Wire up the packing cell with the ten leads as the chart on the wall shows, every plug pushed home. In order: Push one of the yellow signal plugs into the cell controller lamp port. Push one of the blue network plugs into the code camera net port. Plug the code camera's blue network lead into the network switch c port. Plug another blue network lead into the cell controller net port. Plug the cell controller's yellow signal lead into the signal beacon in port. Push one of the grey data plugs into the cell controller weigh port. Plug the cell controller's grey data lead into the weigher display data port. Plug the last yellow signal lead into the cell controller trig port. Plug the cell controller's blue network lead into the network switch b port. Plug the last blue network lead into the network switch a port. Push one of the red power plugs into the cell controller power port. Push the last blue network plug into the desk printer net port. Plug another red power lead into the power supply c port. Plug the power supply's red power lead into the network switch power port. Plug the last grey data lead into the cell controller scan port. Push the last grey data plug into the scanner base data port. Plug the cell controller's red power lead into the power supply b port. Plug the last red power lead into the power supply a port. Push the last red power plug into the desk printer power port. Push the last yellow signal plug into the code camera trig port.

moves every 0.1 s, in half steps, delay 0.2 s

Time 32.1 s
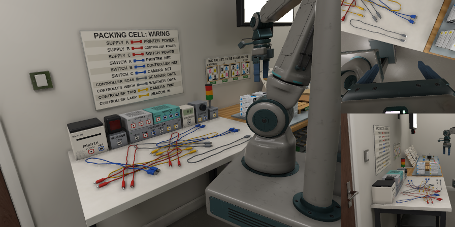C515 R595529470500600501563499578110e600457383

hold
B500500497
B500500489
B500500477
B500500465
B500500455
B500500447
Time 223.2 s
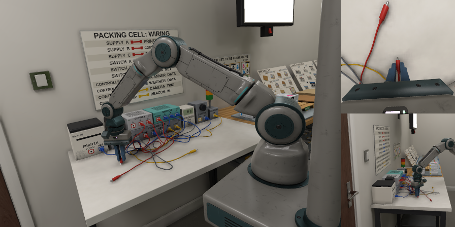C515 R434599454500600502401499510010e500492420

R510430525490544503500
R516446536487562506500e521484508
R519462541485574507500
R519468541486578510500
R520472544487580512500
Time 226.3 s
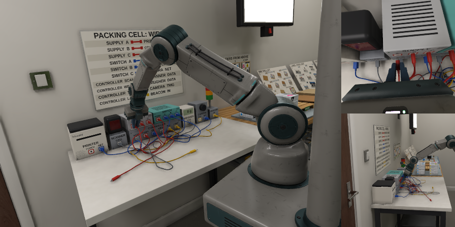C515 R443578505474587543585500553011e501488413

hold
hold
hold
R495500509504500501500
R493500512
R490500515503500503500
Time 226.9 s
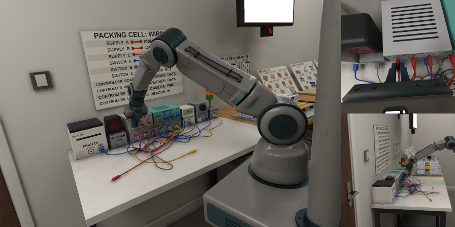C515 R442578507474587542585499553010e500490415

R489502517
R489502517
hold
hold
R499500504
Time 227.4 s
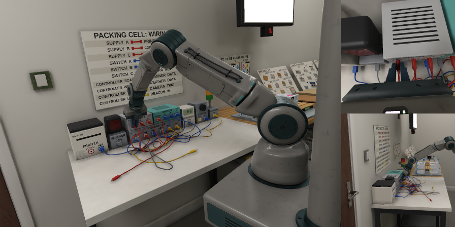C515 R442578508474587543585499553010e500491416

R501500498502500501500
R501500496500500500500
hold
hold
R501500496500500500512
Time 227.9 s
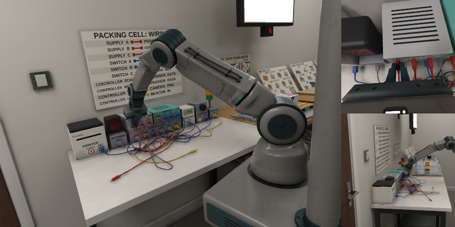C515 R442578508474586543585500553010e500490415

hold
hold
hold
hold
hold
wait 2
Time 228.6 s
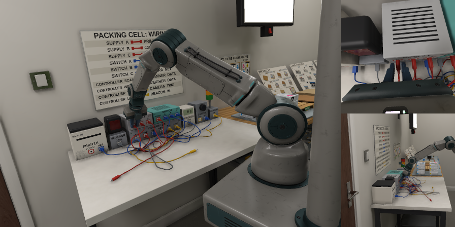C515 R442579508474586543585499553023e500490415

R501500503
hold
hold
hold
R505486493
R508470484500498500500
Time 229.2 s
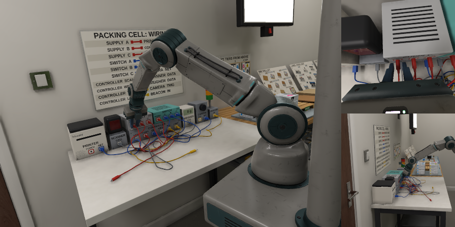C515 R442579508474586543585499553023e500490415

R509458465500490500500e521462474
R508462445498478499500e534450472
R501478423498458499500
R494496408498442499500
R489508400499432497500
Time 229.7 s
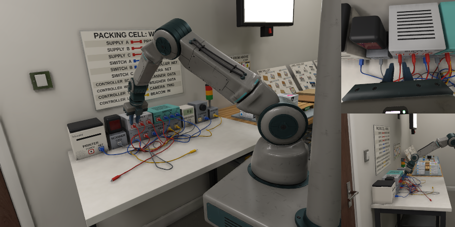C515 R443571500470586541580500560023e505483411

R486510394501430498500
R485514392500428500500
R487516393498428499500
R486522394498430499500
R485526392498430499500
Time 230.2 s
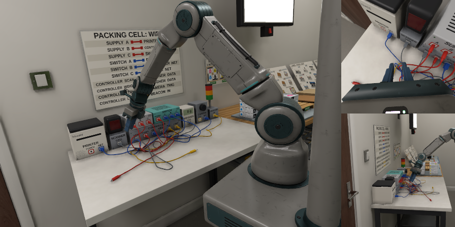C515 R441573474454587517532498595023e521471415

R486530394498430499500
R487534397499430497500
R487538397499430497500e477522515
R486540396498430499500
R487544403500436500500
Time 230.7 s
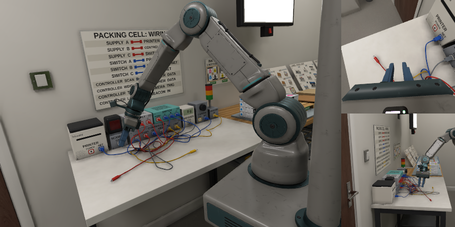C515 R438580445455588486468498595023e524472422

R490546419500446500500
R495540445500464500500
R498534471500482500500
R500518489
R499506497
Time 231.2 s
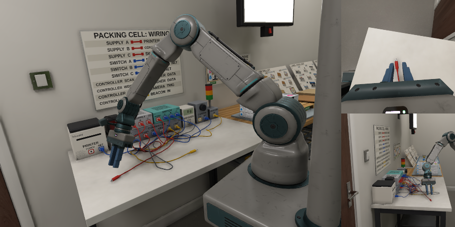C515 R435592422468588466425499566023e516480425

R500500500500500500500
hold
hold
R502508501
R503518503
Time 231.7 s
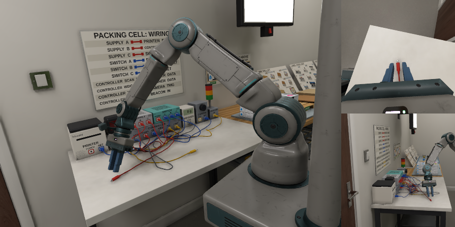C515 R435594421470588465423499564023e514482426

R503532503
R504538501
R502532501
R502520501
R500508500
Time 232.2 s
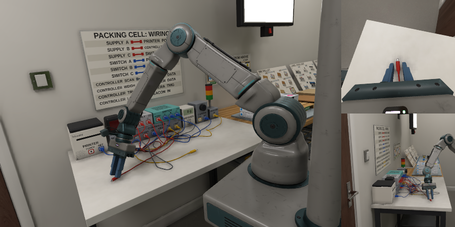C515 R435601421470588465423499564023e513485429

R500504500
R500502500501500498478
hold
hold
hold
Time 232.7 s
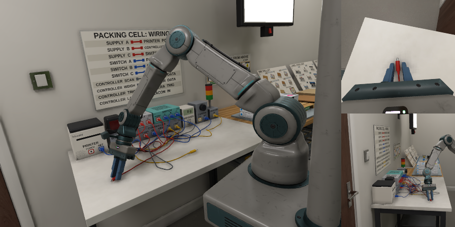C515 R435603422470589465423499564011e512487429

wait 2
R500488500
R500470500
R496440505500506500500
R491420512500518500500
R478420526500536500500
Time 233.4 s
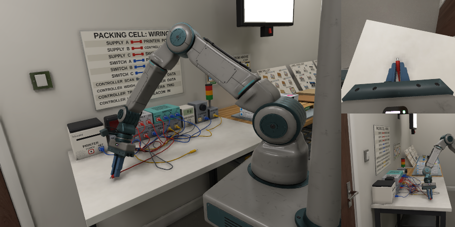C515 R435598422470589465423499564010e513485428

R466434540500552500500
R458454550500564500500e500478455
R454468555499572502500e487486450
R451480556499576502500
R451488556502576501500
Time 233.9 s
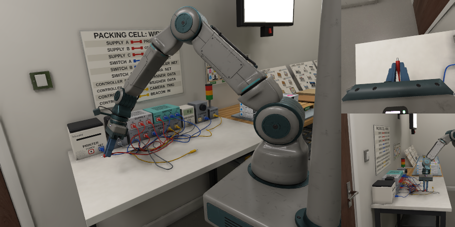C515 R427581431458589481458500591010e517475418

R453500557502576501500
R453508557502576501500
R452518559500576500500
R451526556501576498500
R451536556503576499500
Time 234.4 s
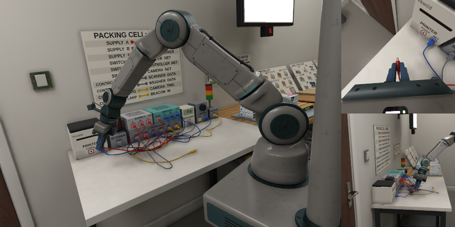C515 R414580446454588513527500596010e506479403

R453542557503572499500
R454550560502564501500
R455554562502552501500
R462552556502532501500
R471542549502514501500
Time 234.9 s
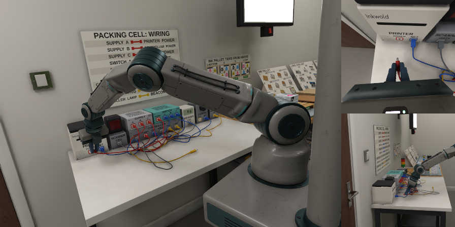C515 R401590462471588537579500561010e485504389

R480522537
R486508525
R493500512
hold
hold
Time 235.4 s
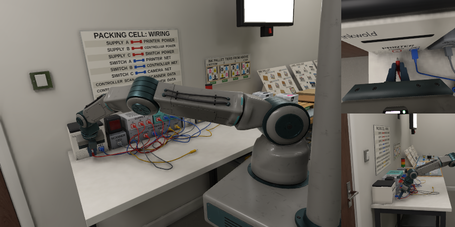C515 R395597472475588541585499553010e479523398

hold
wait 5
R495500507
R490500515
R487502518
R489502519
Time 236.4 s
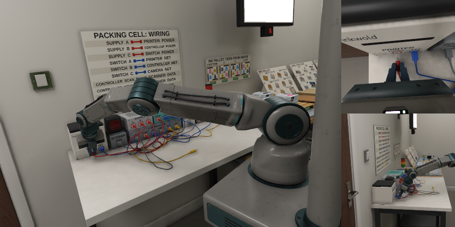C515 R394597473475588541585499553010e479524399

R490500515
R493500512
R495500509499500502500
hold
hold
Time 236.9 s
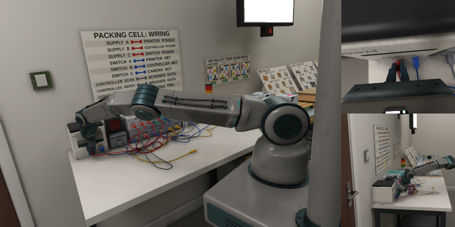C515 R392597476476588540585499553010e479530406

R493500512
R489502517503500503500
R489502517
hold
R495502509
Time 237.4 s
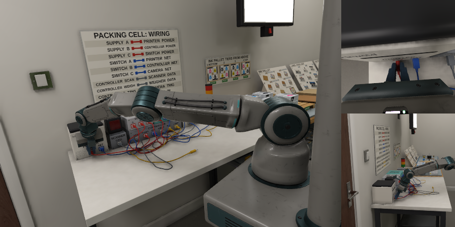C515 R391597477475588540585500552010e479531408

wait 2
R499500504502500501500
R501500498500500500500
R501500496
hold
R501500496
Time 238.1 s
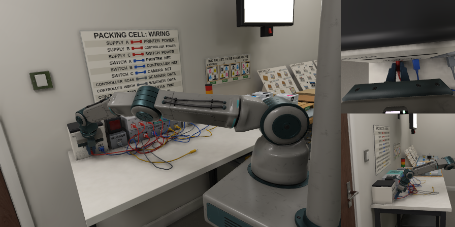C515 R391597477475588540585500553010e479531408

hold
hold
R501500496500500500512
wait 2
R501500496498500499500
hold
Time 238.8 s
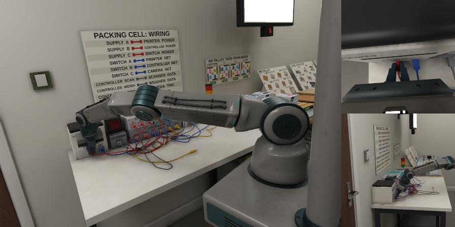C515 R391597477475588541585500553010e479530407

hold
hold
R501500503
R503500503
hold
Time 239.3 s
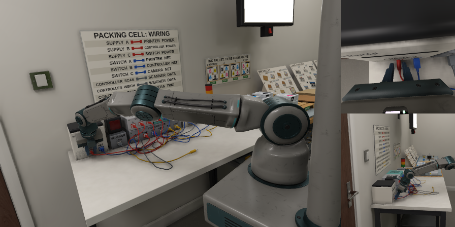C515 R391598477475588540585500553022e479530406

R500498500
hold
R502498501
R504486495
R509472488500502500500
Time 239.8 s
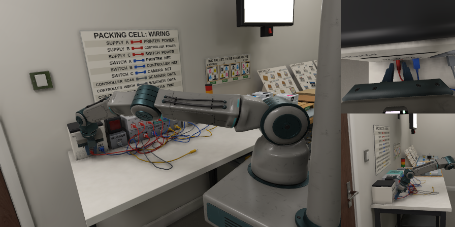C515 R391597477475588540585500553022e479530407

R527458480500506500500e500450453
R549454478502512501500e506428434
R578460480504526501500e512422423
R604476486504536501500e515430420
R619486491504542500500e517446421
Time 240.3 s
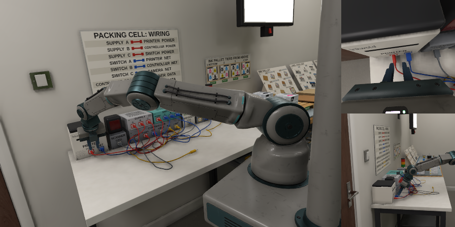C515 R399589473477587543588500547022e480519398

R623488491504546500500e517458425
R625490491504546500500e515470431
R625492491504546500500e513480437
R625494491504546500500e511490442
R625496491503546497500
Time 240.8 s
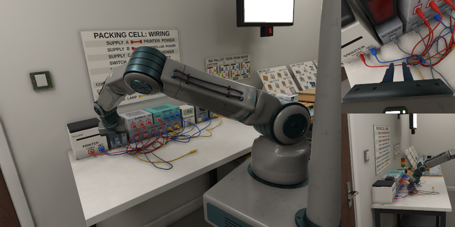C515 R431585471494585552600501510022e485505377

R625498491503546497500
R625500491505546498500
R623504491506546496500
R623506491506546496500
R625508491503546497500
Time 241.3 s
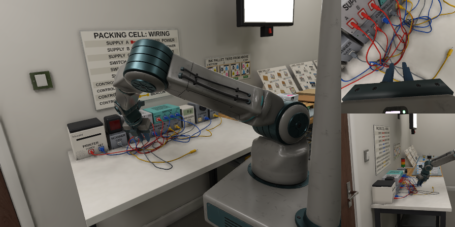C515 R464584468516584552595501468022e488502365

R625508491503546497500
R622510493504546495500e489524496
R621514492504544495500e486528503
R612520491504540495500
R597524492501536496500
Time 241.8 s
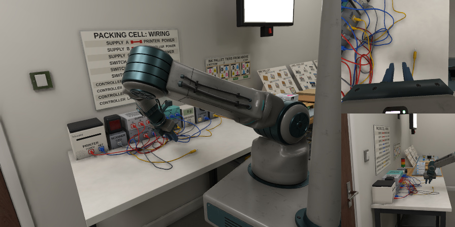C515 R497587466539581544574501433022e487505360

R563528496501524498500
R532526499501512498500
R513516499
hold
R500500500
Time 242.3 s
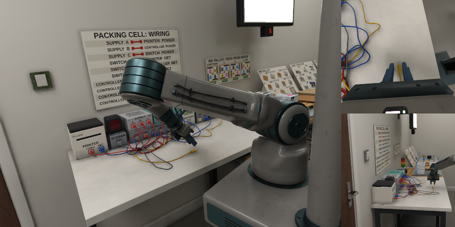C515 R516593465550580535557501418022e484510364

hold
hold
hold
R498508499
R494518498500498500500
R493532495498496499500
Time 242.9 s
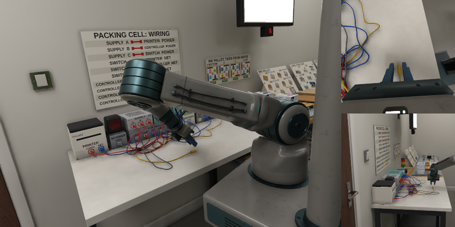C515 R516594465550579535557501418022e484511364

R495540496497496501500
R497532497
R500520500500498500500
R500510500
hold
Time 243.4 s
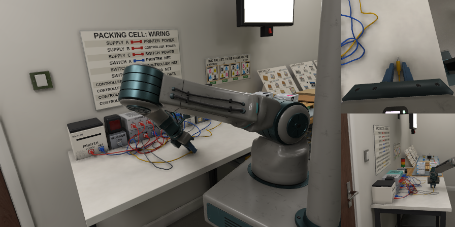C515 R514602464549580535559500419022e482514366

hold
R500504500500500500478
hold
hold
hold
hold
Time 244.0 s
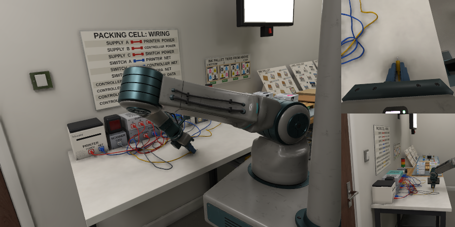C515 R514602464549580536559500419011e482515365

hold
R500490500
R501472503
R502440505499498502500
R506416513500494500500
R512404530500486500500e527444497
R520406548500476500500
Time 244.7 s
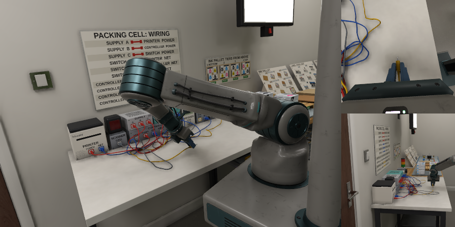C515 R515593465548580536560500420011e484510365

R530418569501466498500
R536432586503458499500
R540450598502454501500
R541462601500450500500
R540476603500448500500
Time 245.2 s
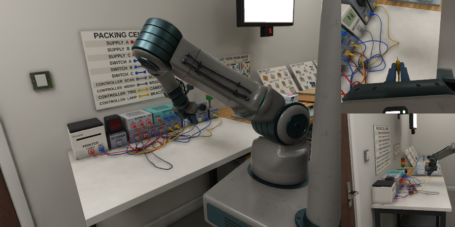C515 R521571482536580549580500441011e494491371

R539488600500450500500
R534496585502458501500
R527502570502466501500
R521504559502470501500
R520508555499470502500
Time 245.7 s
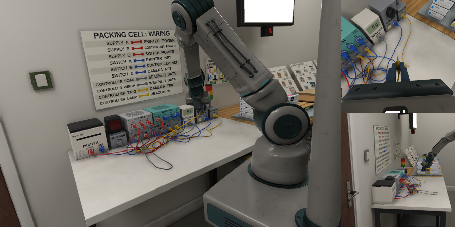C515 R532567507513580559598499479011e518469400

R520512550499472502500
R520514550499476502500
R517516547500478500500
R517516547500476500500
R518522548499476502500
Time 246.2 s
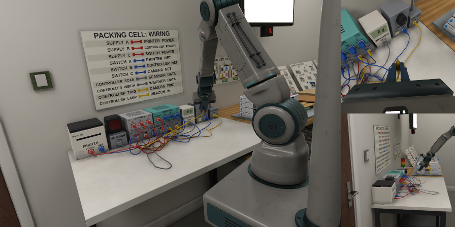C515 R537570522499580560600499503011e540464420

R520526550499474502500
R519530552499474502500
R520532555499474502500
R524546567499466502500
R527560581499460502500e614582590
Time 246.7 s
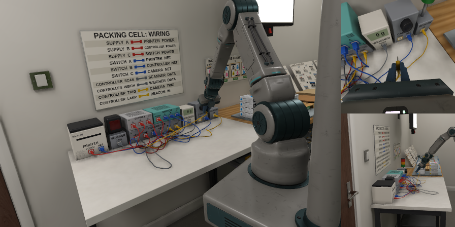C515 R542576535486580559597499526011e562468436

R521568585499466502500e592594586
R505570577501476503500e557594575
R490564560501488503500
R483550545499494502500
R482528532500498500500
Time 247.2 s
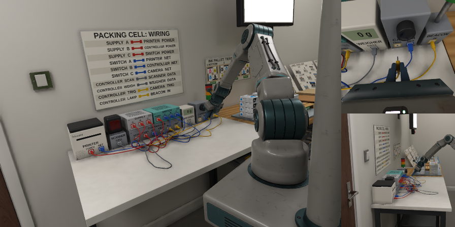C515 R547592555470580552586499551011e584488457

R485510522
hold
R499502504
hold
hold
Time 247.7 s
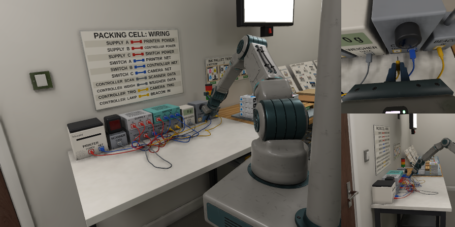C515 R543597561469580552585499552011e582497464

R493502508
R489502519
R487502523502500501500
R488500521
R489500517
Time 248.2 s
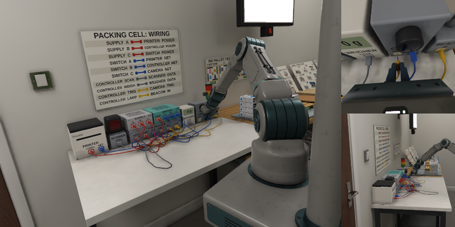C515 R542598564469580552585499552011e581498465

R492502516
R493502512
R495502507
hold
hold
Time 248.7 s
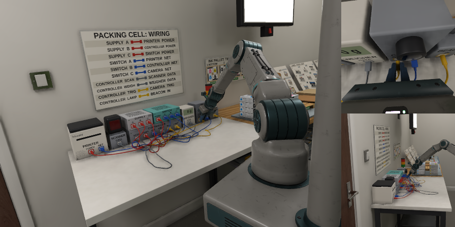C515 R540597567469580552585499552011e578501467

hold
R491502514501498503500
R487502518503498503500
R487502518504500501500
hold
hold
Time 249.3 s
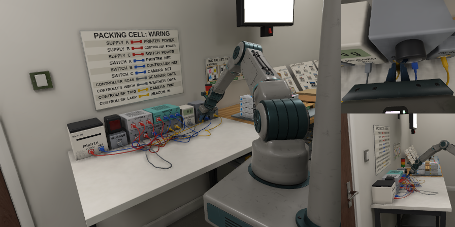C515 R539598568468579552585500553011e579502468

R497502503502500501500
R501500498500500500500
R501500496
hold
R501500498
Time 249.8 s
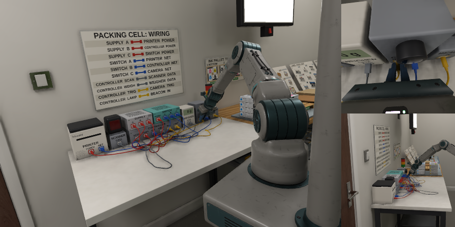C515 R539598568469580552585499552011e578501467

hold
hold
R501500498500498500511
hold
R501500498500500500500
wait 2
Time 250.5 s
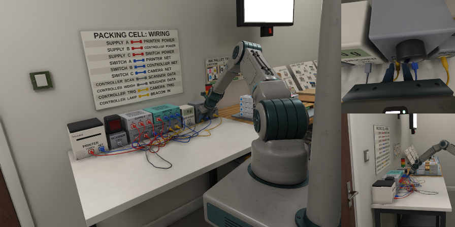C515 R539598568468579552585499553022e578502467

hold
R505486491
R507470481
R501450464498500499500
R483438449496500499540
R451430437497500497540
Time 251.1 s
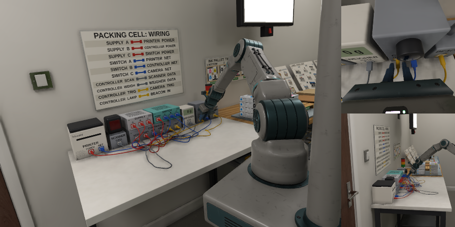C515 R540595566468579552585499553022e579498465

R425432431495500496540
R412434428491500495532
R410436426491500495500
R409438425493500495500
R407444424491500495500
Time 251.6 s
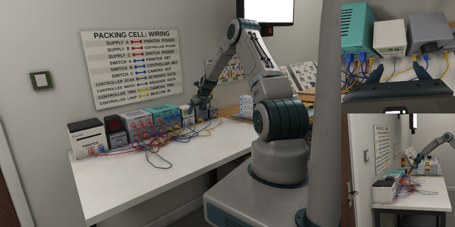C515 R527577549471582549585499552090e567480452

R407448424491500495500
R405450422491500495500
R404452419493500495500
R404458421493500495500
R409464425491500496500
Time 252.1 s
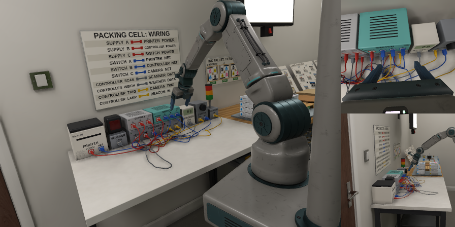C515 R502562528474587543585499552090e550468434

R418468433493500497500
R440478450495500496500
R461486468
R483494487
hold
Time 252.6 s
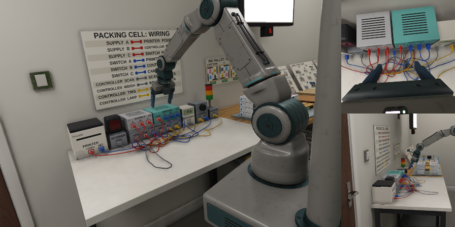C515 R480553509478590538585499552090e539465422

R500500500
hold
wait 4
R498500499
hold
hold
